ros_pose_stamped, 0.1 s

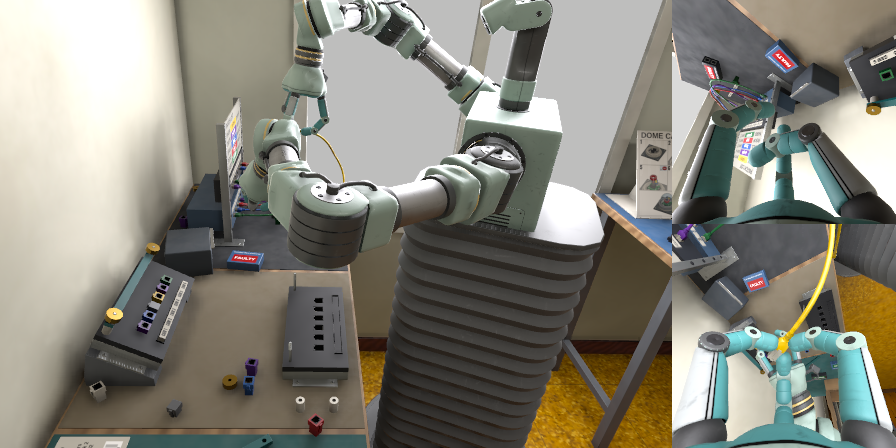R 457 117 372, 9 12 -99, -85 53 -1, 13, tips 0 -16 132, 12 7 132, -13 7 131. L 506 232 235, 44 -39 -81, 2 90 -43, 31, tips 0 -28 102, 18 -11 146, -18 -10 147. Base. Camera 41 1024 697, 29 -83 -48, -93 -35 5
right_pose: {position: {x: 0.4574, y: 0.1173, z: 0.3720}, orientation: {x: -0.482, y: 0.873, z: 0.033, w: 0.067}}
right_gripper: {position: 0.0134}
right_thumb: {thumb_x: 0.0000, thumb_y: -0.0157, thumb_z: 0.1319}
right_index: {index_x: 0.0123, index_y: 0.0066, index_z: 0.1319}
right_middle: {middle_x: -0.0127, middle_y: 0.0069, middle_z: 0.1313}
left_pose: {position: {x: 0.5056, y: 0.2317, z: 0.2349}, orientation: {x: -0.039, y: 0.949, z: -0.215, w: 0.225}}
left_gripper: {position: 0.0307}
left_thumb: {thumb_x: 0.0000, thumb_y: -0.0285, thumb_z: 0.1023}
left_index: {index_x: 0.0180, index_y: -0.0107, index_z: 0.1463}
left_middle: {middle_x: -0.0179, middle_y: -0.0102, middle_z: 0.1468}
base: {forward: 0.0000, left: 0.0000, turn_left: 0.000}

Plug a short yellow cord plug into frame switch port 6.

right_pose: {position: {x: 0.4788, y: 0.1109, z: 0.3789}, orientation: {x: -0.380, y: 0.921, z: 0.028, w: 0.079}}
right_gripper: {position: 0.0000}
right_thumb: {thumb_x: 0.0000, thumb_y: -0.0103, thumb_z: 0.1286}
right_index: {index_x: 0.0080, index_y: 0.0013, index_z: 0.1286}
right_middle: {middle_x: -0.0117, middle_y: 0.0029, middle_z: 0.1313}
left_pose: {position: {x: 0.5055, y: 0.2318, z: 0.2349}, orientation: {x: -0.039, y: 0.949, z: -0.215, w: 0.225}}
left_index: {index_x: 0.0180, index_y: -0.0108, index_z: 0.1462}
left_middle: {middle_x: -0.0180, middle_y: -0.0100, middle_z: 0.1470}
